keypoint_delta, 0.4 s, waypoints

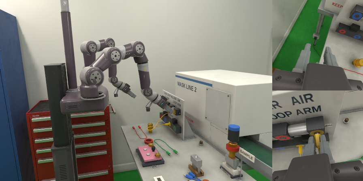R 219 395 1248, 72 67 19, 25 0 -97, 14. L -35 356 1576, 68 67 29, 40 0 -92, 34. Base. Camera 594, -1 19 98, 100 3 0

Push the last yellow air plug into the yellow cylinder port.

R514498504509493487501493514 L501501500 B500500500
